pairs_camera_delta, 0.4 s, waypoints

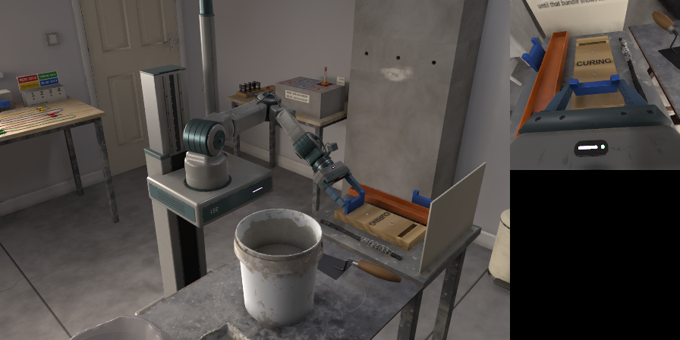R 301 85 1356, 59 72 -36, -73 30 -61, 89. Base. Camera 1567, -2 -91 -42

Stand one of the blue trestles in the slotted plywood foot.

position x=-1 y=+6 z=+3 rotation rx=+0.0 ry=+0.0 rz=+0.0 grip=-10 | base forward=+0 left=+0 turn_left=+0.0
